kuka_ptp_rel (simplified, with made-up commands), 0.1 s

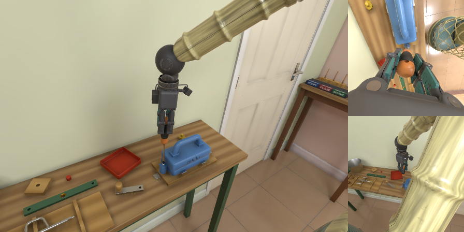R joints 152 19 23 114 -36 -50 157, 660 -154 1102, 1 2 -100, -87 50 0, 32. Torso joints 645. Base. Camera 191 196 1514, 65 -54 -53, -60 -80 7

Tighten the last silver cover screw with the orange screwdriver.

PTP_REL {A1 -0.96, A2 1.82, A3 1.67, A4 0.00, A5 -2.48, A6 -1.23, A7 -5.35}
GRIP(23.1)
SET_torso({t1 0.9})
